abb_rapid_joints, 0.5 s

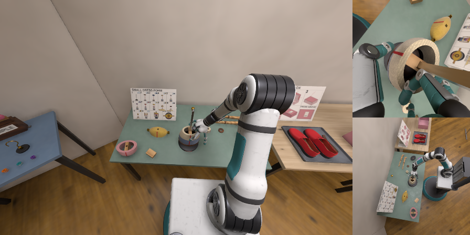R joints 5 30 120 50 42 -28, 517 89 160, 5 50 -86, 96 -27 -11, 155, tips 0 -69 146, -19 6 92, 41 56 147, -69 95 129, -112 -36 129. Torso joints 674. Base. Camera 20 190 897, 65 3 -76, 5 -100 0
MoveAbsJ [4.8,29.7,120.0,49.5,41.6,-28.4], vmax, fine, tool0;
g_MoveTo 154.7;
Set_thumb [0.0,-69.5,146.2];
Set_index [-19.2,6.1,92.5];
Set_middle [40.9,56.0,147.4];
Set_ring [-68.9,94.9,129.2];
Set_little [-111.9,-36.3,129.0];
Set_torso [673.7];
Set_base [0.0,0.0,0.0];

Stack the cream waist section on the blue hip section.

MoveAbsJ [5.6,24.1,119.6,43.1,46.0,-24.6], vmax, fine, tool0;
Set_thumb [0.0,-69.0,146.2];
Set_index [-20.3,7.2,95.7];
Set_middle [41.1,56.5,147.6];
Set_ring [-68.6,95.0,129.7];
Set_little [-111.9,-36.5,129.6];
